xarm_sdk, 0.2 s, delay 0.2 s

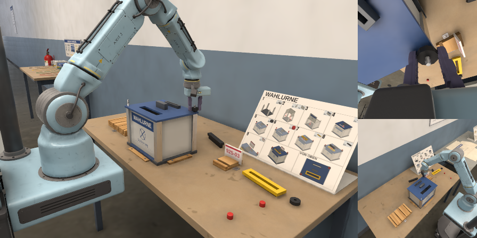R 578 63 1009, 0 0 -100, 93 -38 0, 30. Camera -97 -738 1297, 58 76 -31, 80 -60 1
arm.set_servo_cartesian([577.8, 63.3, 1009.5, 179.9, -0.2, 67.8])
arm.set_gripper_position(353)

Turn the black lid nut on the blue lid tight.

arm.set_servo_cartesian([588.6, 71.2, 1010.4, 179.9, -0.2, 12.9])
arm.set_gripper_position(1)
